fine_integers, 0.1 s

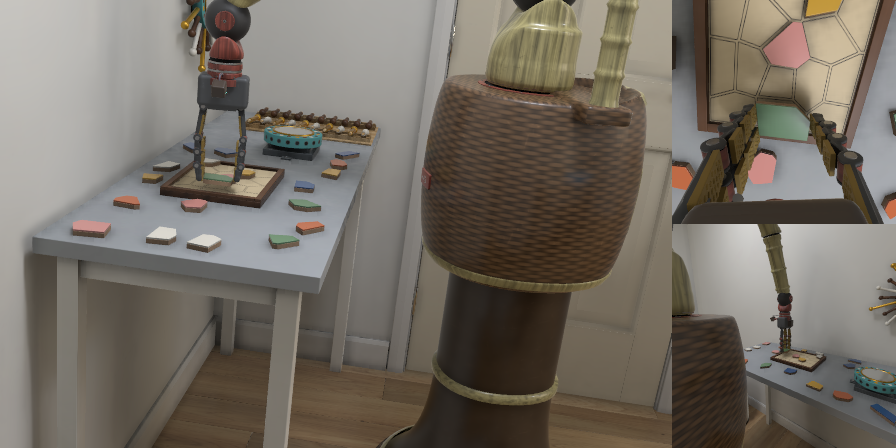R 587 -68 56, 0 1 -100, -100 7 0, 55. Base. Camera 601 1467 457, -15 -94 -30, -99 13 10
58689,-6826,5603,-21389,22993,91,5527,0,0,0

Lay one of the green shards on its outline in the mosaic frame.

58789,-6798,5340,-21406,22992,89,5183,2,18,0
